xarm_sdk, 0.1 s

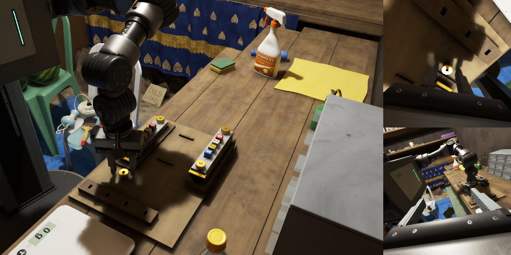R 364 -262 332, -4 98 -20, 100 3 -2, 110. L 521 85 35, 0 0 -100, -79 -61 0, 41. Camera 1031 -273 655, -49 62 -61, 76 65 5
right.set_servo_cartesian([364.0, -262.1, 331.5, -175.4, -78.6, 87.5])
right.set_gripper_position(850)
left.set_servo_cartesian([521.5, 85.3, 34.6, -179.7, 0.0, -52.5])
left.set_gripper_position(313)

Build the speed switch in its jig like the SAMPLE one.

left.set_servo_cartesian([521.4, 84.9, 27.1, -179.8, 0.0, -52.5])
